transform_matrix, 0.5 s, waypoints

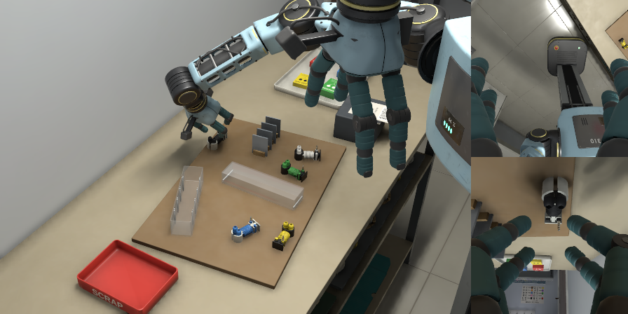R 381 -609 79, -44 -36 -82, 66 -75 -3, 33, tips 19 -25 131, 19 24 131, -19 24 131, -19 -24 131. L 463 196 634, 0 0 -100, 0 -100 0, 112, tips 19 66 131, 19 -66 131, -19 -66 131, -19 66 131. Base. Camera 766 705 1040, -25 -75 -61, -95 32 0
right matrix: 0.602 0.664 -0.443 0.381 0.561 -0.747 -0.357 -0.609 -0.568 -0.033 -0.823 0.079; gripper: 0.033; thumb: 0.019 -0.025 0.131; index: 0.019 0.024 0.131; middle: -0.019 0.024 0.131; ring: -0.019 -0.024 0.131
left matrix: 1.000 0.000 0.001 0.463 0.000 -1.000 0.001 0.196 0.001 -0.001 -1.000 0.634; gripper: 0.112; thumb: 0.019 0.066 0.131; index: 0.019 -0.066 0.131; middle: -0.019 -0.066 0.131; ring: -0.019 0.066 0.131
base: 0.000 0.000 0.000

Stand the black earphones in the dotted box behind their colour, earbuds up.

right matrix: 0.615 0.660 -0.430 0.382 0.543 -0.751 -0.376 -0.614 -0.571 -0.003 -0.821 0.040; index: 0.019 0.025 0.131; middle: -0.019 0.025 0.131; ring: -0.019 -0.025 0.131
left matrix: 1.000 0.000 0.000 0.462 0.000 -1.000 0.001 0.196 0.000 -0.001 -1.000 0.634
